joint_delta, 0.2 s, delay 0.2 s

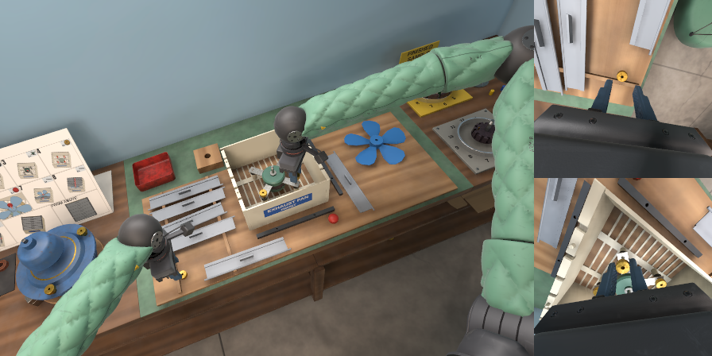R joints -43 121 43 119 -73 76 -150, 656 -355 107, 0 0 -100, -32 95 0, 23. L joints 108 34 -105 106 -77 80 -50, 738 60 82, 0 -1 -100, -87 49 -1, 37. Torso joints 460. Base. Camera 289 65 879, 45 -38 -81, -75 -65 -11

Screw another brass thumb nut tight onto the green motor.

R496501497501496495502491 B500500500
